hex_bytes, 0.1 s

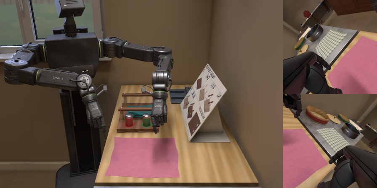R -175 556 987, 16 99 5, 33 -1 -94, 33, tips 13 8 105, 13 70 105, 5 36 62, -8 33 55, -18 33 50. L 51 552 978, 5 100 0, 19 -1 98, 33, tips 13 -8 105, 13 -71 105, 5 -36 62, -8 -33 56, -18 -33 50. Base. Camera 700, -1 38 92, 100 2 0

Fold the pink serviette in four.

84D8028F37F982887E9A080080080080080080080080080080080080080080080078381D8F47F67F979F980800800800800800800800800800800800800800800800800800800
